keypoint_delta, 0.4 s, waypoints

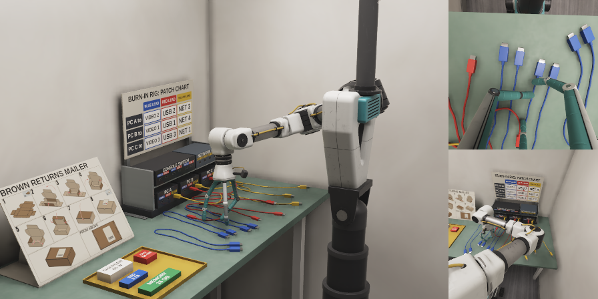R 8 753 1939, 5 99 -11, -88 -1 -48, 85, tips 0 21 186, 25 14 199, -84 48 200. Base. Camera 781, 0 25 97, 100 0 0

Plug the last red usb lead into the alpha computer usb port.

R486506502495501498503500503t500501500i500500500m501500500 B500500500
